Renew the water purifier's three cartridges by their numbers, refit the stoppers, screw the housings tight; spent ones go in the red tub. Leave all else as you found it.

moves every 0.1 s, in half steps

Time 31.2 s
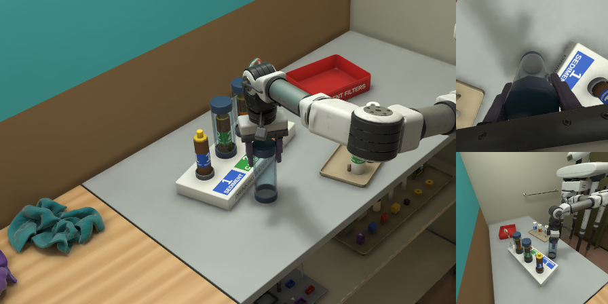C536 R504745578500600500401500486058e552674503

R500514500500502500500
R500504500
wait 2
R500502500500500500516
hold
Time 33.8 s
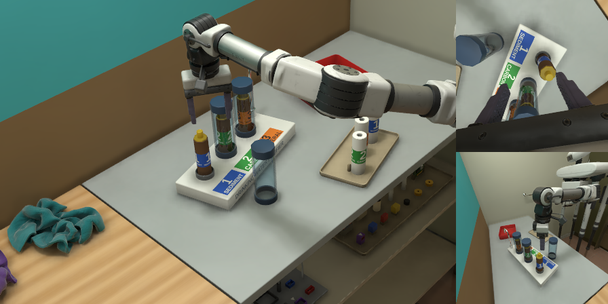C536 R471719592501600500401501487074e539669534

R455564517
R477564507
R492546502
R498524501
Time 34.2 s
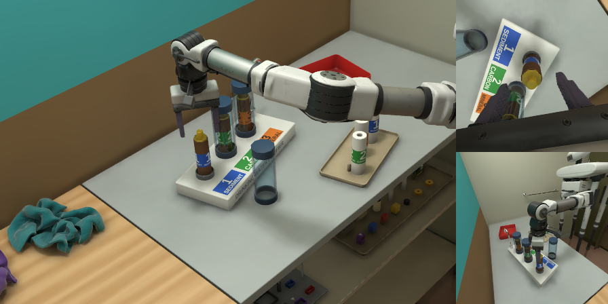C536 R465730594500600500401500487074e536675539

hold
R500502500
hold
R500500500500500500460
R500500500500500500460
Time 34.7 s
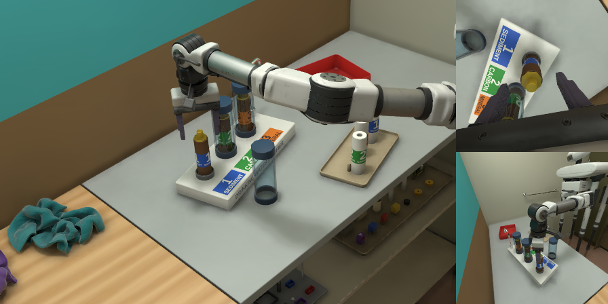C536 R465732594500600500401500487074e536676539

R500500500500500500460
R500500500500500500460
R500500500500500500460
R500500500500500500460
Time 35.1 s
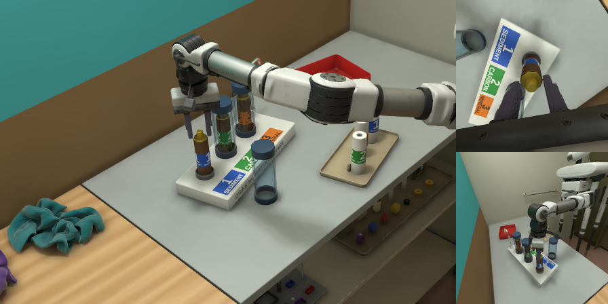C536 R465732594500600500401500487034e536676539

R500500500500500500466
hold
hold
hold
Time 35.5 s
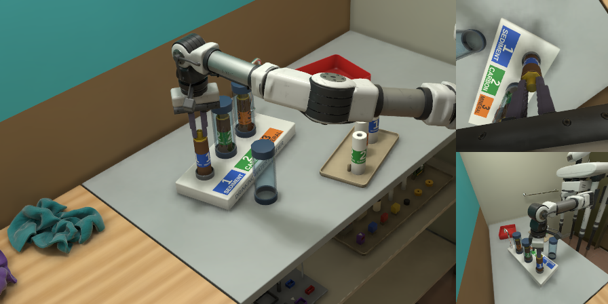C536 R465732594500600500401500487014e536676539

R500498500
R500486500
R502468499
R503448496
R503444489
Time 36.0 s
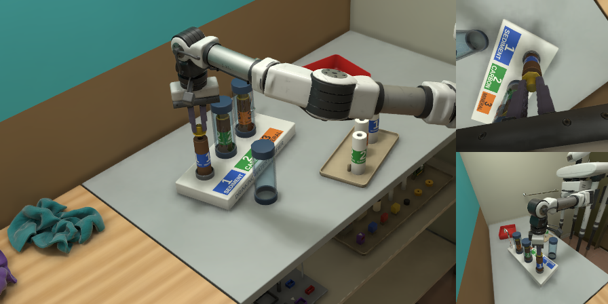C536 R465726594500600500401500487014e537673539

R504468473
R507500456
R509538439
R512566427
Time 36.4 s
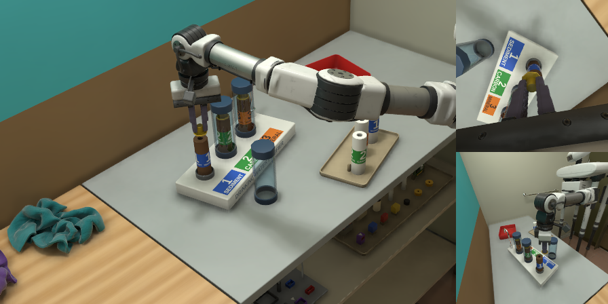C536 R466723587500600500401500487014e539672532

R511582420
R514584421
R514584421
R513584424e520544438
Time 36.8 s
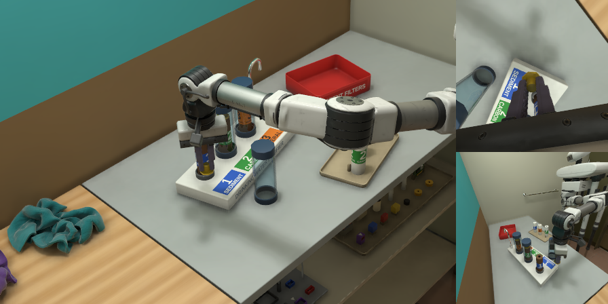C536 R469742569500600500401500487014e543678516

R509592435
R508598451
R505590470
R503574487
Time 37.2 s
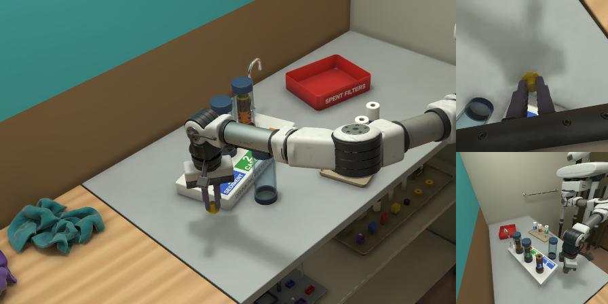C536 R471762558500600500401500487014e545688508

R501550497
R500528500
R500512500
hold
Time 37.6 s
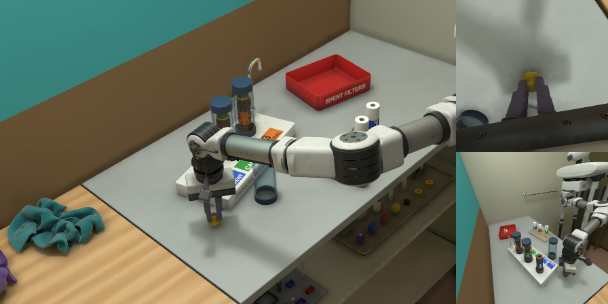C536 R471768558500600500401500487014e545692508

hold
R500504500500500500540
R500502500
hold
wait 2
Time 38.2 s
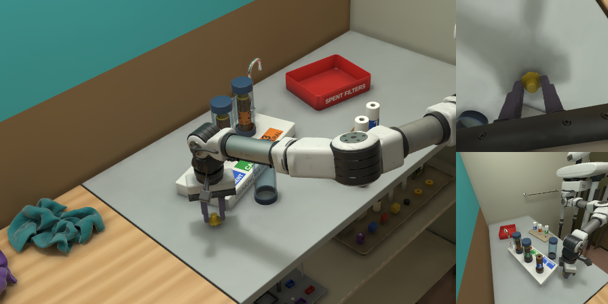C536 R471769558500600500401500487035e545692508

hold
hold
hold
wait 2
R500482500
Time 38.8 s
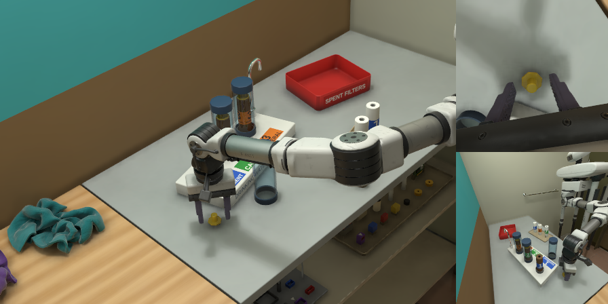C536 R471769558500600500401500487054e545692508

R500462504
R497434517
R495416534
R490410555
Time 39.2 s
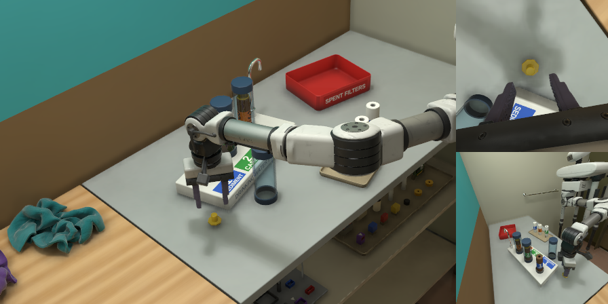C536 R470756561500600500401500487054e544686510

R489416571
R486420579
R487422581
R487422581
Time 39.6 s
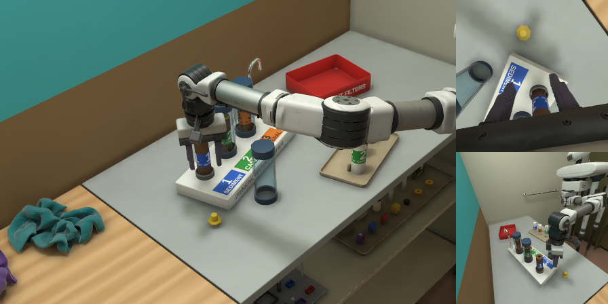C536 R468739577500600500401500487054e540678522

R486428579
R489448571
R491478556
R491522536
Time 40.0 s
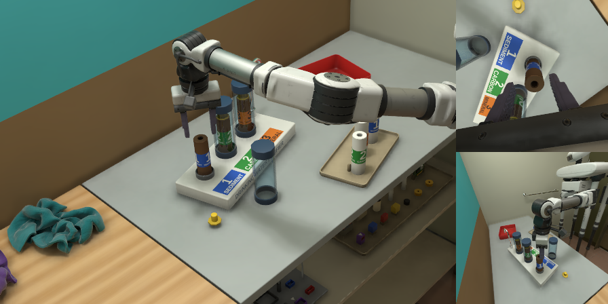C536 R465728592500600500401500487054e537674536

R495558521
R499564507
R501548502
R499524498502500499500
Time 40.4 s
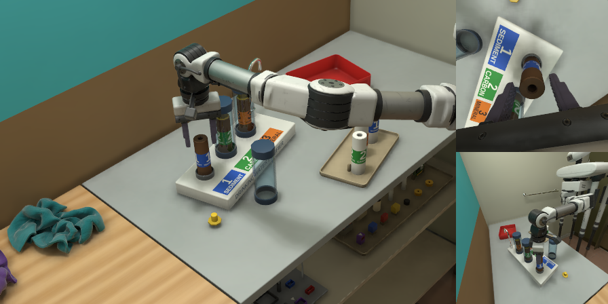C536 R465739594500600500401500487054e536679538

hold
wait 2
R500498500500500500460
R500500500500500500460
R500500500500500500460
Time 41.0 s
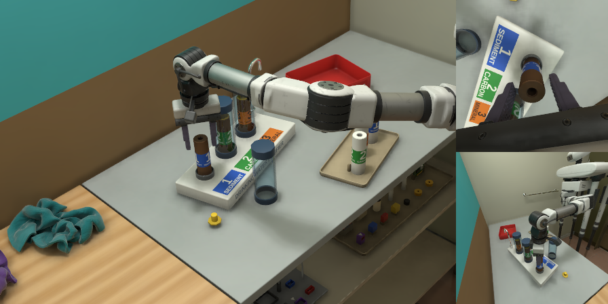C536 R465740594500600500401500487054e535680538

hold
hold
R500500500500500500460
hold
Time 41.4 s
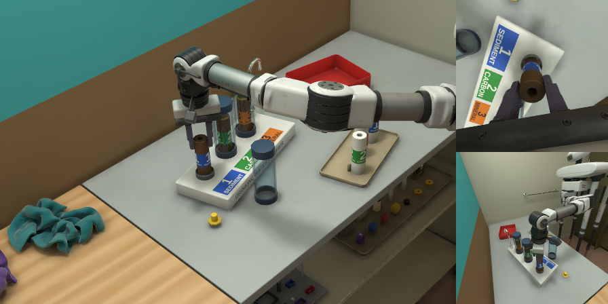C536 R465740594500600500401500487035e535680538

hold
R500498500498526501500
R500496500498568501500
R500494500498600501500
